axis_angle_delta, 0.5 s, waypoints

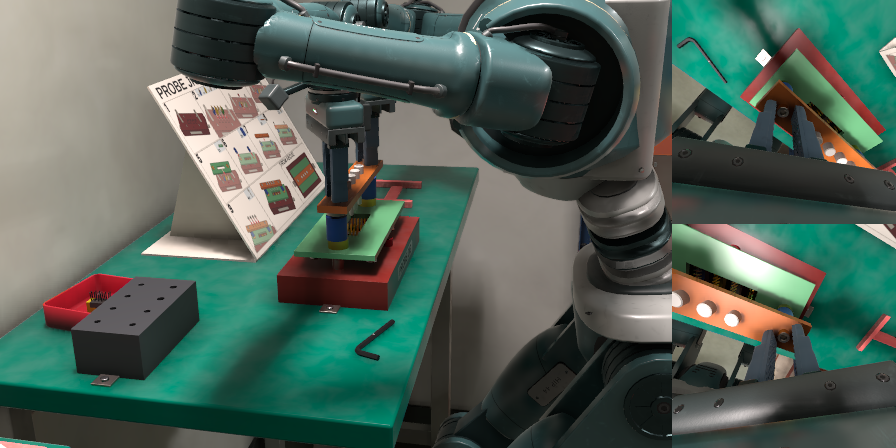R 310 -136 148, -1 0 -100, 59 -81 0, 20. L 308 53 149, 0 0 -100, 51 -86 0, 20. Base. Camera 38 1051 456, 25 -91 -32, -97 -25 -3

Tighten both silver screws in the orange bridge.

right position: 0.0 0.0 0.0; rotation: 0.01 -0.01 1.00 23.3; gripper: 0.0
left position: 0.0 0.0 0.0; rotation: 0.00 0.00 1.00 23.3; gripper: 0.0
base: 0.0 0.0 0.0
